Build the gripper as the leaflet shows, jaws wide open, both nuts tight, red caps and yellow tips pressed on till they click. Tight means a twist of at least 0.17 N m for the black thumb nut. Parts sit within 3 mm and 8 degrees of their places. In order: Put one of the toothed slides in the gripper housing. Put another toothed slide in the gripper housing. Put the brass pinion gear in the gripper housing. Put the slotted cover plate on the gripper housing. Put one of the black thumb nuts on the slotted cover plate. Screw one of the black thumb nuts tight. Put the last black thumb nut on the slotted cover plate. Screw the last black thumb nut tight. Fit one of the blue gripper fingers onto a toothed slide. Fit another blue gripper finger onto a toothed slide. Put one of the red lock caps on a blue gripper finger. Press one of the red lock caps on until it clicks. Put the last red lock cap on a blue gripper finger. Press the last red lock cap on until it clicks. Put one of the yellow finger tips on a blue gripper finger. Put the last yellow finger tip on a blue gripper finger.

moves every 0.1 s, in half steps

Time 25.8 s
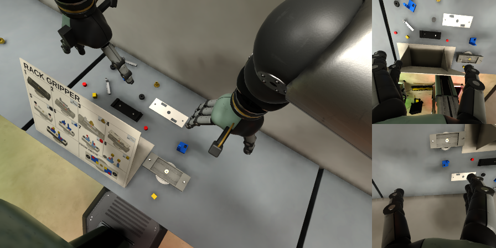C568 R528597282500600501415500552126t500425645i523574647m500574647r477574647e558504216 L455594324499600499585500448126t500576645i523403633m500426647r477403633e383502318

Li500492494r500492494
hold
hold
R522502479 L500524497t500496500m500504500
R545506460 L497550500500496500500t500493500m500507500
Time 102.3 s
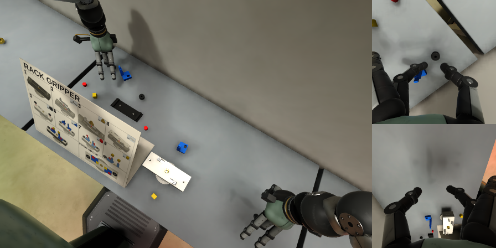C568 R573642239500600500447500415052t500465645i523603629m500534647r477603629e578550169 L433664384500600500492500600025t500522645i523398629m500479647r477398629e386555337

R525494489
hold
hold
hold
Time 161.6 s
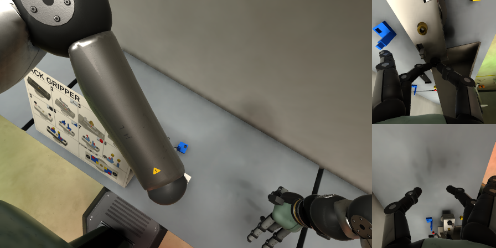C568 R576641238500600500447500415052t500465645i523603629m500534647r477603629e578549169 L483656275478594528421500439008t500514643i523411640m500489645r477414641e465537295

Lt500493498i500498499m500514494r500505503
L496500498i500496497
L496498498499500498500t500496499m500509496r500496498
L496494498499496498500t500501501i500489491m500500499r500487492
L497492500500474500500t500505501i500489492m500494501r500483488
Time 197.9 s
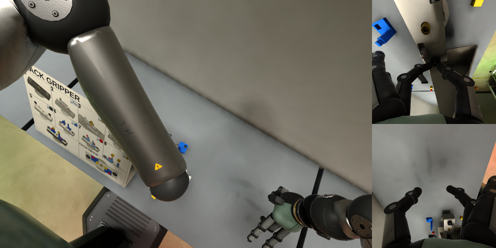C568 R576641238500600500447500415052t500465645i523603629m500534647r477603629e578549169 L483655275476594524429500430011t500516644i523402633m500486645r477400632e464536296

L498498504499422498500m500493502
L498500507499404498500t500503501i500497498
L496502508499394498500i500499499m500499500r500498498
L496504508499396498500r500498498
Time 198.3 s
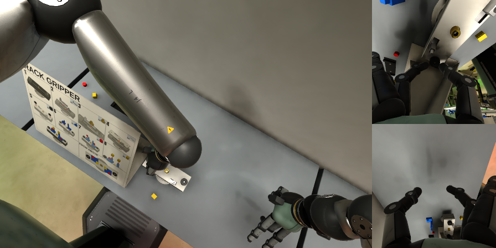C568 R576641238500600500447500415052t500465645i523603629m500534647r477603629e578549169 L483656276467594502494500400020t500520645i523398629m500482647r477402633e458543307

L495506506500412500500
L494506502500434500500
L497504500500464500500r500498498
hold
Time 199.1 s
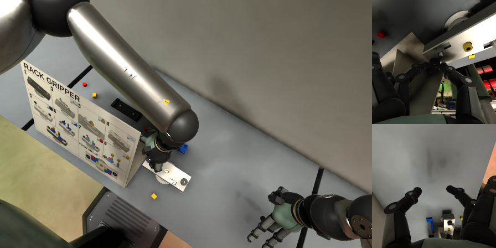C568 R576641238500600500447500415052t500465645i523603629m500534647r477603629e578549169 L483657276468594488534500406020t500520645i523398629m500482647r477403634e450549316

L497500500499502498500m500505500
L497500500500504500500m500502500
L496500498500508500500t500493498i500502502m500508497r500498498
L498500497500514500500i500503503r500500499
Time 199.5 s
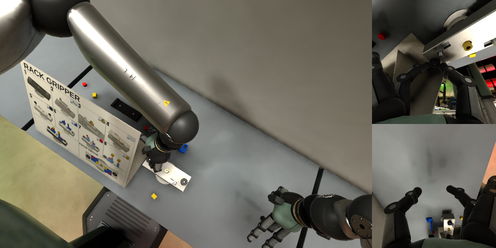C568 R576641238500600500447500415052t500465645i523603629m500534647r477603629e578549169 L483657276468594489531499405018t500520645i523398629m500484647r477400631e451549315

L498500497500522500500t500493498i500504504m500509497r500501500
L498500497502536499500i500504504
L499500496502552499500i500502502r500498498
L498500494500572500500m500508497
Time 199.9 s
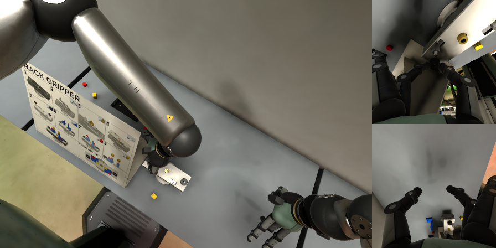C568 R576641238500600500447500415052t500465645i523603629m500534647r477603629e578549169 L483657276467594498505500400015t500518645i523402633m500486646r477405635e455546310

L497500492500590500500
L496500491502596499500
L496500491503596500500t500495498m500508497r500497497
L496500491501580502500t500495498m500508497
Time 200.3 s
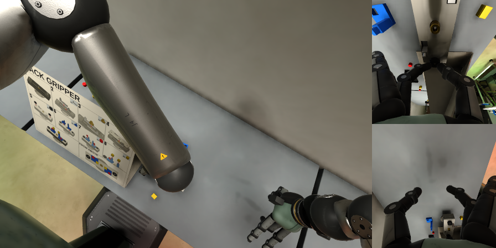C568 R576641238500600500447500415052t500465645i523603629m500534647r477603629e578549169 L483656275473594520441500419010t500515644i523402633m500487645r477405636e463539299

L495502494500562500500t500495499m500509497r500497498
L496502495500534500500t500495499i500501501m500511496
Lt500495498m500512495r500497498
Lt500495498i500502501m500513495
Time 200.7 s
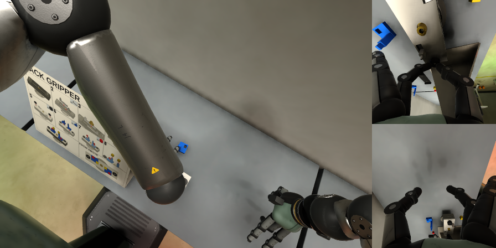C568 R576641238500600500447500415052t500465645i523603629m500534647r477603629e578549169 L483656275479594527421500439007t500513643i523403634m500488646r477404635e465536296

Lt500494498m500514494
L496500495499502498500r500501500
L496498495t500497499i500498499m500510496r500499499
L498494497499496498500t500502501i500495496m500501499r500496496
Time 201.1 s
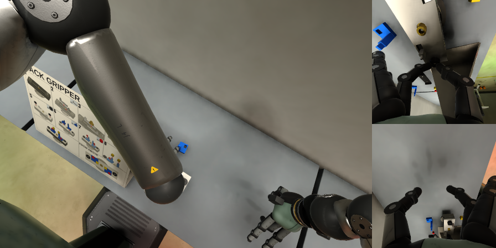C568 R576641238500600500447500415052t500465645i523603629m500534647r477603629e578549169 L483656275480594527420501439007t500513643i523402634m500488646r477404634e464536296

L499492498498474501500t500507502i500494495m500495501r500493495
L497494500498448501500m500493501
L498498504500422500500
L499500508499402498500m500497500
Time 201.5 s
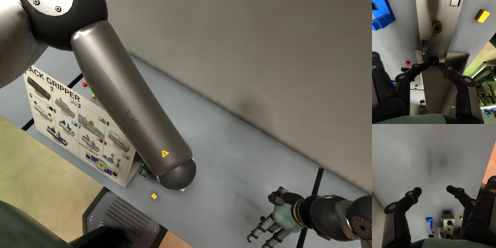C568 R576641238500600500447500415052t500465645i523603629m500534647r477603629e578549169 L483655275470594515456500410019t500519645i523398629m500482647r477398630e462539300

L499502508499396498500m500499500
L496504508498398501500t500501500
L494504505498414501500
L494504502500434500500
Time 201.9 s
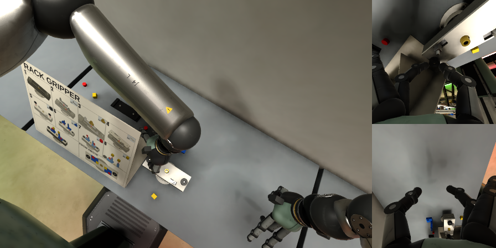C568 R576641238500600500447500415052t500465645i523603629m500534647r477603629e578549169 L483656276467594491524499403020t500520645i523398629m500482647r477398629e453547313

L496504501500464500500
L497502500500488500500
hold
hold
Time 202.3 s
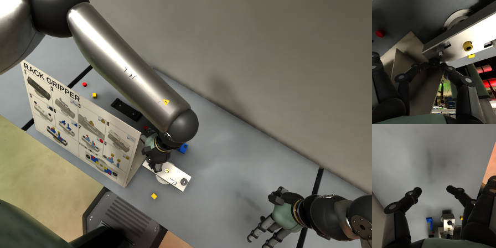C568 R576641238500600500447500415052t500465645i523603629m500534647r477603629e578549168 L483657276468594488534499406021t500520645i523398629m500482647r477398629e450550316

Lm500502500
L497498500499504498500m500505500
L497498500499506498500
L497498500502506499500t500494498i500501501m500507497
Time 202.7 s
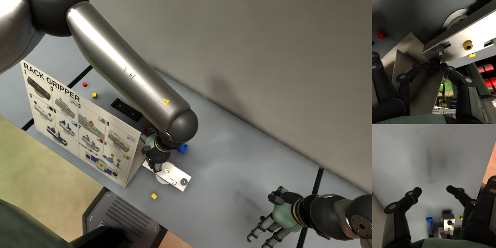C568 R576641238500600500447500415052t500465645i523603629m500534647r477603629e578549169 L483657276468594488532499405019t500520645i523398629m500483647r477398629e450549316

L498500497502512499500t500493498i500503503m500507497r500503503
L498500497500522500500t500492498i500504504m500507497r500505504
L499500496500536500500r500505504
L499500496500552500500
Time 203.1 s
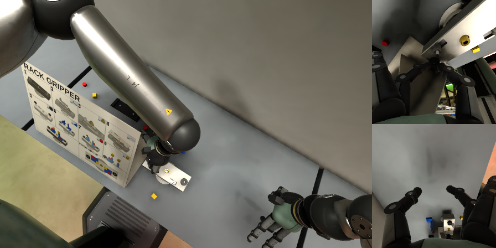C568 R576641238500600500447500415052t500465645i523603629m500534647r477603629e578549169 L483657276467594494516499401013t500516644i523401632m500485646r477402633e453547312

L499500496500572500500t500496499m500507498r500502502
L498500494503590500500t500496499m500507498
L497500492503596500500t500495498m500508497r500503502
L497502492500594500500t500495498i500501501m500509497r500500499
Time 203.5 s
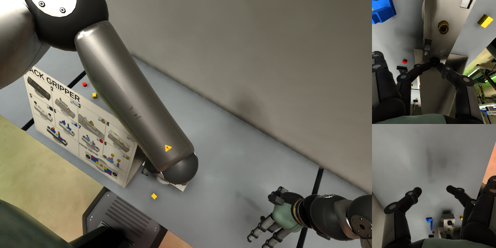C568 R576641238500600500447500415052t500465645i523603629m500534647r477603629e578549169 L483656275471594518448500414008t500513643i523402633m500487645r477405636e462541301

L495502494500580500500t500495498m500510496r500499499
L494500495500562500500t500495499i500502501m500511496r500502501
L495500496500534500500t500494498m500513495r500504503
L496502498500512500500i500501501m500514494r500505503
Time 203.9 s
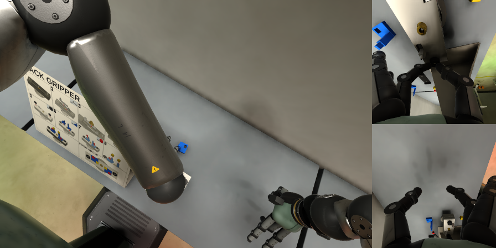C568 R576641238500600500447500415052t500465645i523603629m500534647r477603629e578549169 L483656275479594527421500439007t500513643i523404635m500488645r477407637e464536296

Lt500493497i500505503m500515494r500503502
Lt500492497m500516493r500503502
L496500498t500492496i500502502
L496498498t500495498i500497498m500511495r500498499
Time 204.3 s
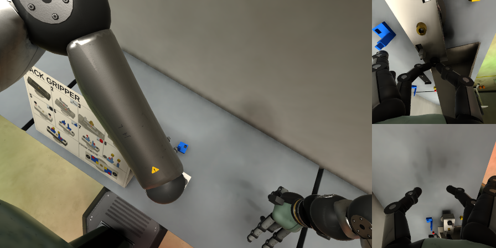C568 R576641238500600500447500415052t500465645i523603629m500534647r477603629e578549169 L483656275479594527420500439007t500513643i523406637m500488645r477410639e465536296

L496494498500496500500t500502500i500493495m500502499r500491494
L497492500500474500500t500507502i500492493m500495501r500489492
L498492501500448500500t500508502i500491492m500494501r500491493
L500496503499422498500t500506501m500494501
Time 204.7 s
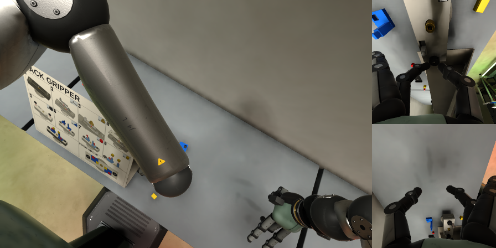C568 R576641238500600500447500415052t500465645i523603629m500534647r477603629e578549169 L483655275472594521440500420017t500518645i523401632m500484646r477399631e463537298

L499500506499404498500
L497502510500396500500t500501500i500497498m500499500r500499499
L496504508500398500500
L496506505499412498500i500497497
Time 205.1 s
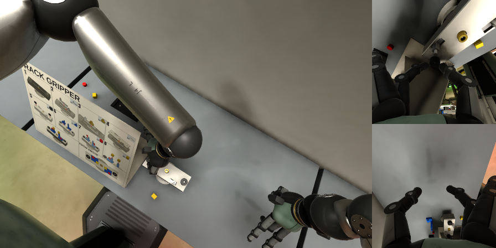C568 R576641238500600500447500415052t500465645i523603629m500534647r477603629e578549169 L483656276466594496512500401020t500520645i523399631m500482646r477399630e456545310

L495506504499434498500
L496502501500464500500r500498498
L497500500500488500500
hold
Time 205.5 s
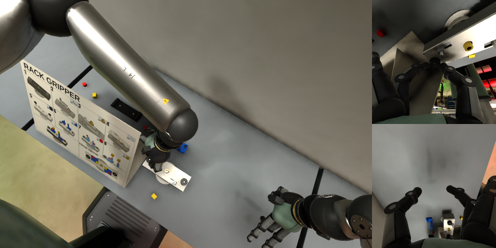C568 R576641238500600500447500415052t500465645i523603629m500534647r477603629e578549168 L483657276468594488535500406020t500520645i523398629m500482646r477399631e450549316

hold
Lm500501500r500498498
L497500500500504500500m500504500
L497498500500506500500
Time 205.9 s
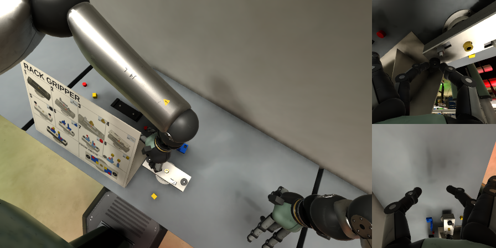C568 R576641238500600500447500415052t500465645i523603629m500534647r477603629e578549169 L483657276468594488534500406019t500520645i523397629m500483646r477399631e450549315

L496498498502508499500m500505500r500498498
L496500498502512499500t500496499i500501501m500506498
L498500497500522500500t500494498i500504503m500507497r500501500
L499500496500536500500t500493498i500506505m500507497r500501501
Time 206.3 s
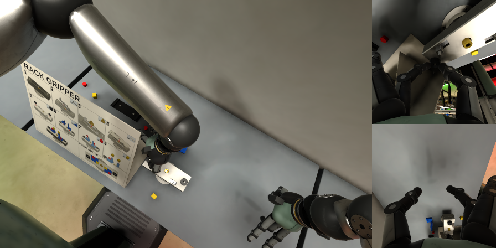C568 R576641238500600500447500415052t500465645i523603629m500534647r477603629e578549169 L483657276467594492524500403015t500519645i523399630m500486646r477401632e452548314

L499500496500552500500r500501501
L499500496500572500500t500496499i500504503
L500500493500588500500t500496499i500503503m500507498
L498500491500598500500t500496499i500503502m500508498r500501500
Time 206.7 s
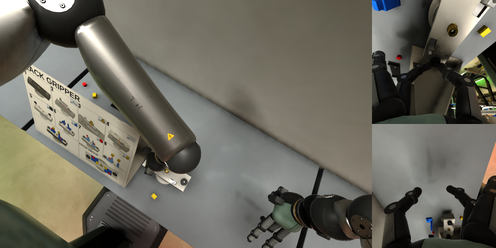C568 R576641238500600500447500415052t500465645i523603629m500534647r477603629e578549169 L483656276468594512464500407009t500515644i523404635m500488645r477402633e460543305

L497500490500596500500t500495499i500503502m500509497r500501501
L497500492500580500500t500495498i500501501m500510496r500501501
L495502494500560500500i500502501m500511495r500504503
L496502495500534500500t500495498m500512495r500501501
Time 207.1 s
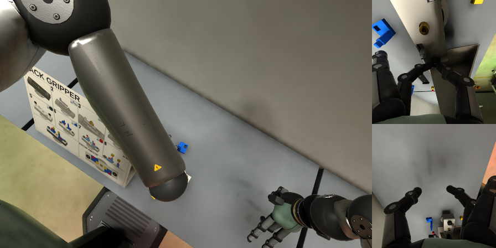C568 R576641238500600500447500415052t500465645i523603629m500534647r477603629e578549169 L483656275478594526424500436007t500514643i523406636m500488645r477404635e464537296

L496500495500512500500t500494498i500501500m500513494
Lt500493497i500502501m500514493r500501500
Lt500492497m500516493r500501501
Li500502502
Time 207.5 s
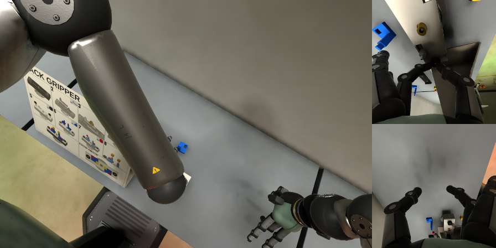C568 R576641238500600500447500415052t500465645i523603629m500534647r477603629e578549169 L483656275479594528420500440007t500514643i523409638m500488645r477405635e465536295

L498496497t500495498i500498499m500511495r500498498
L498492497499496498500t500501500i500492494m500501499r500495496
L497492500499474498500t500506502i500489491m500494501r500493494
L498494501500448500500t500507502m500493501r500492493
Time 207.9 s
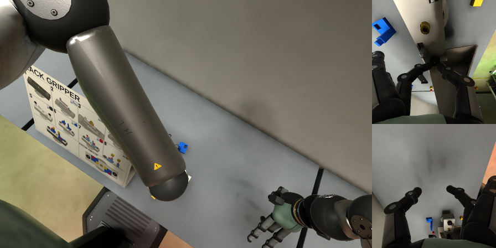C568 R576641238500600500447500415052t500465645i523603629m500534647r477603629e578549169 L483655275476594524429500430011t500516644i523401632m500486646r477400632e464536297

L498498504500420500500i500494496r500496496
L498500507499402498500
L496502508499394498500t500501500r500498498
L496504508499396498500r500498498
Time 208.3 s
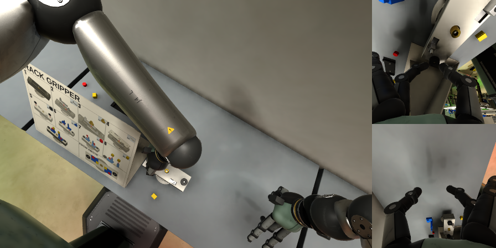C568 R576641238500600500447500415052t500465645i523603629m500534647r477603629e578549169 L483656276466594502494500400020t500520645i523397629m500482646r477401632e458543307

L496506505499414498500
L494506502500434500500
L497502500500462500500
L499500498r500497498
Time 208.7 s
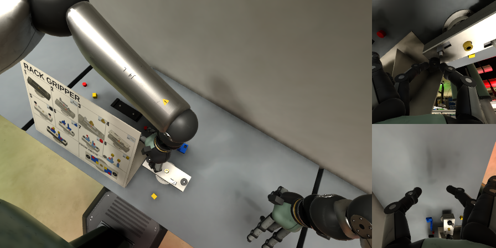C568 R576641238500600500447500415052t500465645i523603629m500534647r477603629e578549168 L483657276468594488535500406020t500520645i523397629m500482646r477402633e450549316

hold
Lr500496496
Lt500499500m500501500
Lt500495500m500505500
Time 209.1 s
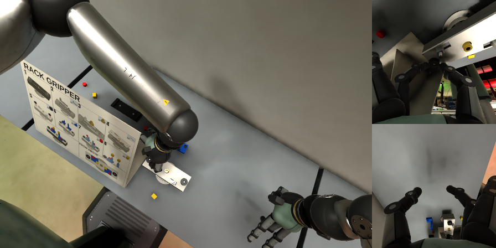C568 R576641238500600500447500415052t500465645i523603629m500534647r477603629e578549169 L483657276468594488534500406020t500520645i523397629m500482646r477398630e450549316

Lt500500501
Lt500499500m500501500
L497500500500502500500t500494498i500502502m500508497r500502502
Li500504504r500503503
Lt500493498i500505504m500509497r500504504
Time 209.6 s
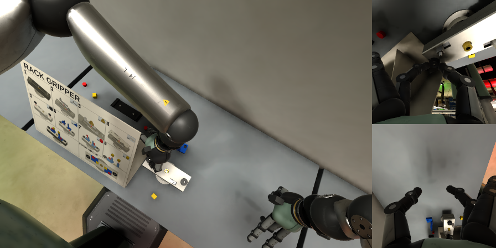C568 R576641238500600500447500415052t500465645i523603629m500534647r477603629e578549169 L483657276468594488533500406016t500519645i523398630m500484646r477398630e450549315

L497498500500502500500i500503502r500505504
Li500501501r500503502
L497500500502504499500i500502501
L496502498502506499500t500495498i500503502m500507497r500501501
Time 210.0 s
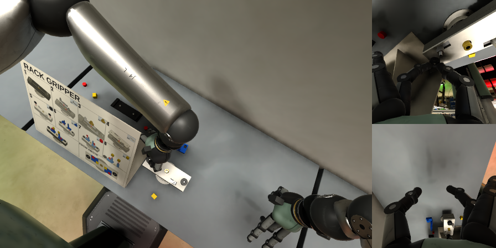C568 R576641238500600500447500415052t500465645i523603629m500534647r477603629e578549169 L483656276468594489532500405010t500515644i523401633m500487645r477403634e451549315

L496502498500508500500t500495498m500508497r500502502
L498502497500514500500t500494498i500502502m500510496r500503503
L498502497500532500500i500502502m500511496
L499502496500550500500t500495498i500503502m500512495r500501500
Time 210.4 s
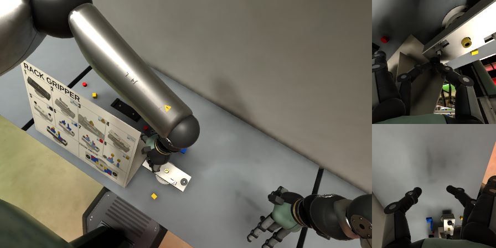C568 R576641238500600500447500415052t500465645i523603629m500534647r477603629e578549169 L483656276467594494519500402007t500513643i523405636m500488645r477405636e453547313

L498502494500560500500t500494498m500513495r500499499
L498502494500566500500t500493497i500502501m500514494
L497502492500568500500t500492497i500502501m500515493r500497498
L497502492500568500500t500491497i500502502m500517493
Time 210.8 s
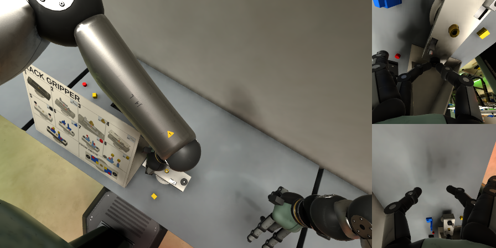C568 R576641238500600500447500415052t500465645i523603629m500534647r477603629e578549169 L483656276467594509472500404007t500513643i523409637m500488645r477407637e460542304

L497500492500568500500t500491496i500502502m500518492r500498498
L497500492500568500500t500490496i500503502m500519491
L494500492500564500500t500489495i500501501m500520490r500501500
L495500494500556500500t500488495i500501500m500521490r500504503
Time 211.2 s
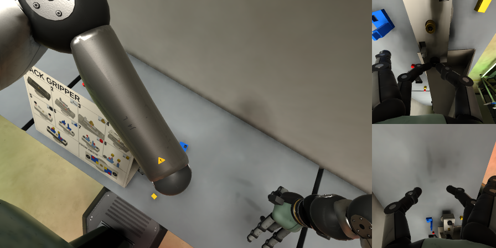C568 R576641238500600500447500415052t500465645i523603629m500534647r477603629e578549169 L483656275474594522434500425007t500512643i523411640m500488646r477406636e464537297

L495500494500534500500t500488494m500523488r500507504
hold
Lt500486493i500503502m500525487r500504503
Lt500485493i500504502m500526486r500504502
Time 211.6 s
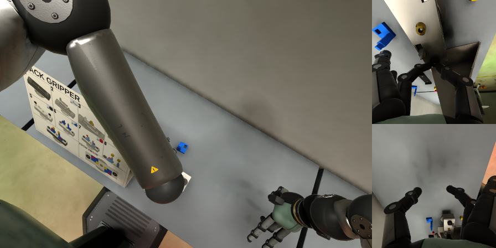C568 R576641238500600500447500415052t500465645i523603629m500534647r477603629e578549169 L483657275480594527420500440007t500512643i523412640m500488646r477412640e465536296

hold
L496496495t500490495i500498498m500519490r500498499
L496492495500498500500t500500499i500489493m500505497r500488493
L498492497500476500500t500507501i500487491m500495500r500484489
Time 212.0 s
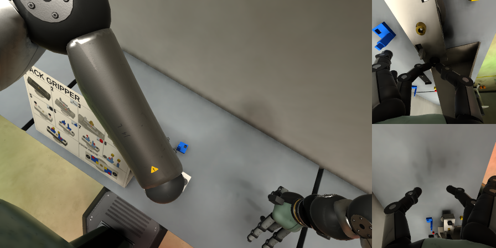C568 R576641238500600500447500415052t500465645i523603629m500534647r477603629e578549169 L483656275479594527420500440007t500512643i523411639m500488646r477410639e464536296

L499492498497448500500t500508502i500489493m500494501r500489492
L500496503497420500500i500492494m500493502
L499498508500400500500i500495496m500497501r500496496
L499502508500394500500i500498498
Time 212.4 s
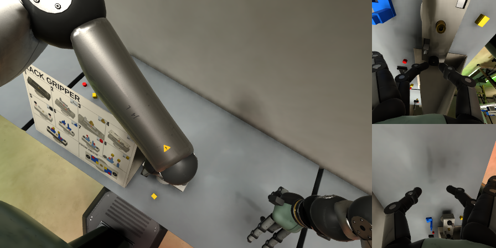C568 R576641238500600500447500415052t500465645i523603629m500534647r477603629e578549169 L483655275470594515455499411019t500519645i523399631m500482647r477400631e460541303

L498504507500396500500i500496497r500498498
L496506505500412500500
L495506504500432500500i500498498
L496504501500462500500
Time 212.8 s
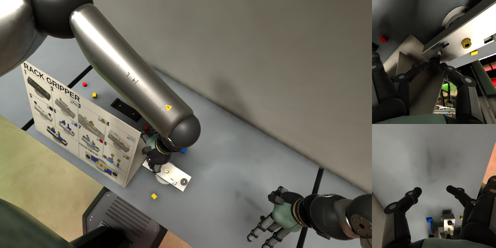C568 R576641238500600500447500415052t500465645i523603629m500534647r477603629e578549169 L483656276467594490530500404020t500520645i523397629m500482647r477397629e452549314

hold
hold
hold
hold
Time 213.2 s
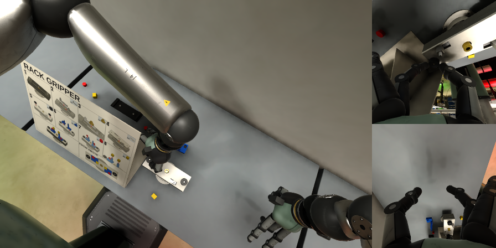C568 R576641238500600500447500415052t500465645i523603629m500534647r477603629e578549168 L483657276468594488535500406020t500520645i523397629m500482647r477397629e451549315

Lt500496500
Lt500495500
Lt500499500m500501500
L497498500500502500500t500495498i500502502m500509497r500502502
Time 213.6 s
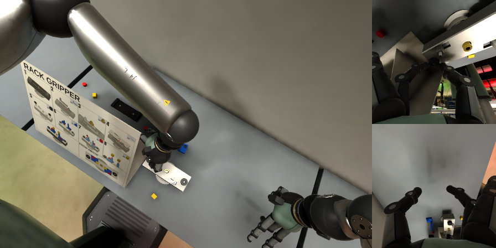C568 R576641238500600500447500415052t500465645i523603629m500534647r477603629e578549169 L483657276468594488534500406019t500518646i523397629m500482647r477397629e451549315

Li500504503r500504504
Lt500494498i500504504r500505504
L496500498499502498500i500503503m500506498r500503503
Lt500496498i500504503m500507498
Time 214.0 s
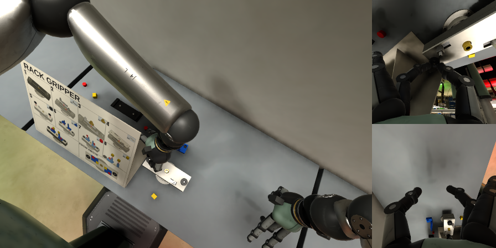C568 R576641238500600500447500415052t500465645i523603629m500534647r477603629e578549169 L483656276467594488534500406011t500515644i523401632m500486645r477402633e451549315

L496502498500504500500t500496498i500502501m500508497r500503502
L496502498500506500500t500495498m500509497r500502501
L498500497500508500500m500510497r500502501
L498500497500514500500t500495499i500496497m500511496r500504502
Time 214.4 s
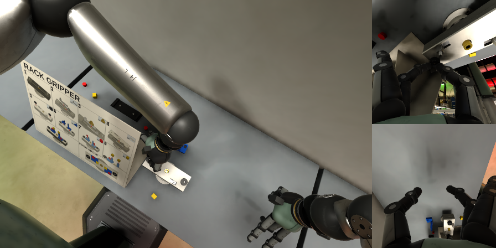C568 R576641238500600500447500415052t500465645i523603629m500534647r477603629e578549169 L483656276467594489529500404008t500513643i523407637m500487645r477404634e451549315

L498502494500530500500t500494498i500497497m500512495r500504503
L498502494502546499500m500513494r500504503
L498502494502552499500t500493497m500515494
L498500494500554500500t500492497i500498498m500516493r500503502
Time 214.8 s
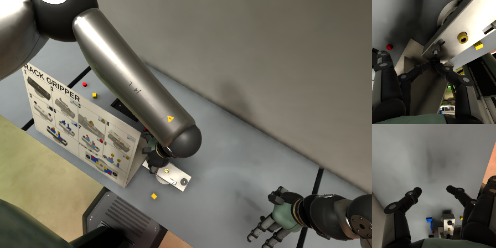C568 R576641238500600500447500415052t500465645i523603629m500534647r477603629e578549169 L483656276466594500501500400008t500513643i523408638m500487645r477409638e456545309

L498500494500554500500t500491496m500517492
L497500492500554500500i500497498m500518491r500502502
L497500492500552500500t500490496m500520491r500502502
L495500494500552500500t500489495i500497498m500521490r500503502
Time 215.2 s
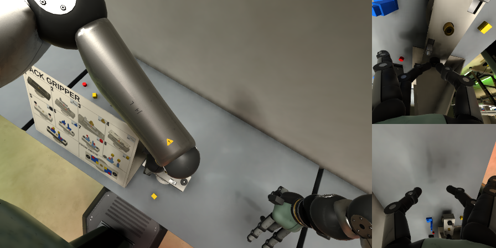C568 R576641238500600500447500415052t500465645i523603629m500534647r477603629e578549169 L483656275468594512466500406007t500513643i523409638m500487645r477410639e461541302

L495500494500552500500t500488495m500522489r500501500
L495500494500554500500
L495500494500554500500t500487494i500501500m500524488r500501501
L495500494500550500500t500486493i500501501m500525486r500503502
